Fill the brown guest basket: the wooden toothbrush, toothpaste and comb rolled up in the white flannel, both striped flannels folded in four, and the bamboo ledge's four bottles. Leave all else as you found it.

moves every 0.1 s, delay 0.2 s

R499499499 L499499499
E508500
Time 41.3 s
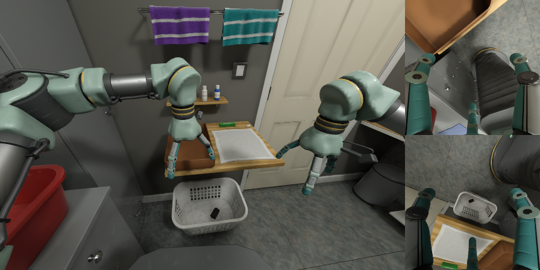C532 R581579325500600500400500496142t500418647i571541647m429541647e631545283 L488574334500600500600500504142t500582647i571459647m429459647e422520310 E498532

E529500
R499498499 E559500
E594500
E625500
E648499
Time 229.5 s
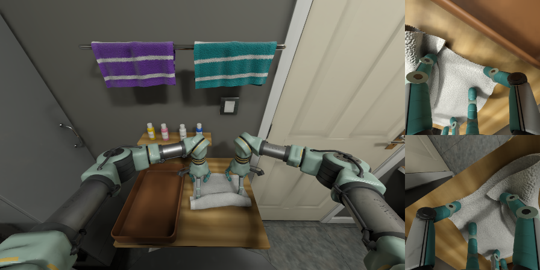C536 R543647352499600496413498451071t500467646i556532649m472517647e596577309 L496647351500600497414502551080t500532647i568460648m472484646e435580317 E500535

Ri509505498
Ri509505498
Ri509505498
Ri508504498
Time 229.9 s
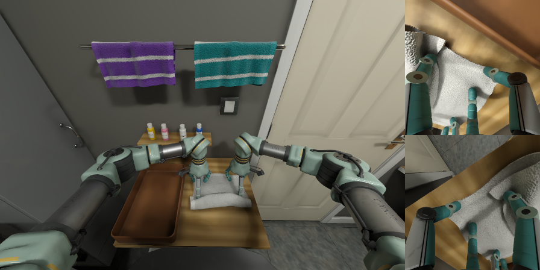C536 R543647352499600496413498451075t500467646i562536649m472517647e596577309 L496647351500600497414502551080t500532647i568460648m472484646e435580317 E500535

hold
hold
hold
hold
R500498499 L499498499
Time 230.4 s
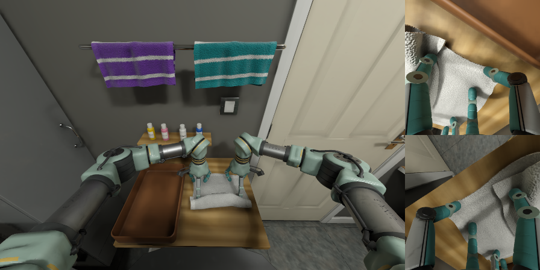C536 R543647352499600497413498451081t500467646i570540647m472516647e596577309 L496647351500600497414502551080t500532647i568460648m472484646e435580317 E500535

R500496499 L499497499
R500494499 L499495499
R499494499 L499494499
R499494499
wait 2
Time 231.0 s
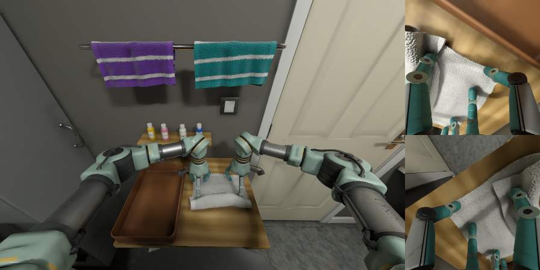C536 R543646352499600497413498451083t500466647i570541647m471517647e596576309 L495646351500600497414501551080t500532647i569460647m472484647e435579317 E500535

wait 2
Rt500501500i496498500m500500499 L500497500t500500499i498501499
R499497500501500500500i490494500 L500496501501500500500i491505499
R499495501502500500500i490494500 L500494502502500500500i491505499
R499493503i491495500 L500492503503500500500i491506500
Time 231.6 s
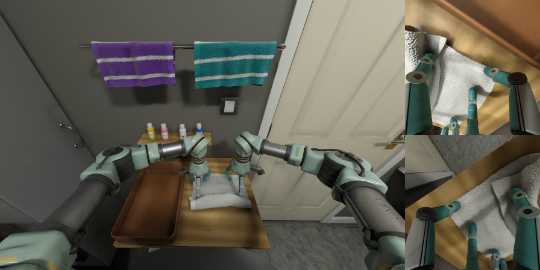C536 R543645352499600497413498451082t500466647i570540647m471517647e596576309 L495645351500600497414501551080t500533647i569460647m472484647e435579317 E500535

R499492503503500500500i491495499 L501491503i490506500
R499491504i490495500 L501491504503500500500i489506500
R498491504i490494500 L502492504i490506500
R498491504i489494500 L502492505i490506500
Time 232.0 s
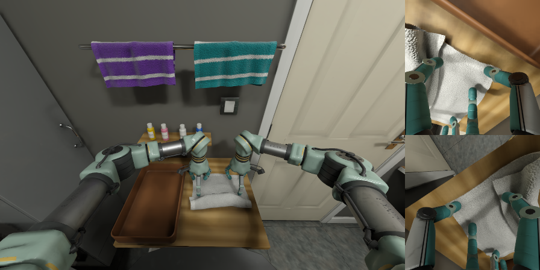C536 R542644353499600498413499451072t500467647i557533647m471517646e596575309 L496643352500600499414500551071t500533646i557467647m472484647e435578318 E500535

R498492504501500499500i490494500 L503492505i490506500
R497493504i490494500 L503492506i490506500
R497493504i490494500 L503493506i490506500
R496493504i490494500 L503493506i490506500
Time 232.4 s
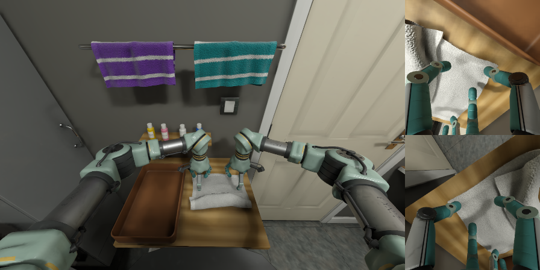C536 R542642355499600500413499451062t500467647i545526647m471517646e596574310 L496641354500600501414499551061t500533646i544475647m472484647e436576318 E500535

R496493503i490494500 L503494506i493504500
R496493503t500506498i493496498m508495497 L503494505t500489497i487507497m514508495
R497494502t500499500i498499500m500500501 L503495504t500501500i497501500m500499500
R497495502t500499500i498499500m499501500 L503496503t500503501i498501501
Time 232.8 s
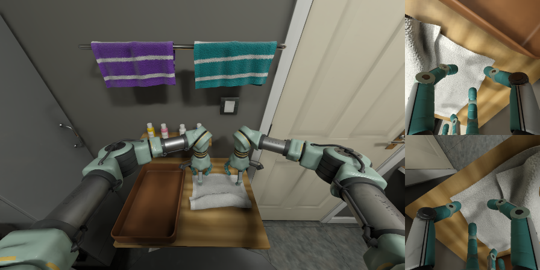C536 R541640356500600500413500451053t500467647i533519647m471517646e595572310 L498640356500600501414499551053t500533646i533481647m472484647e438575319 E500535

Rt500497501m496502501 Li501499501
hold
R499498499
Lm499500500
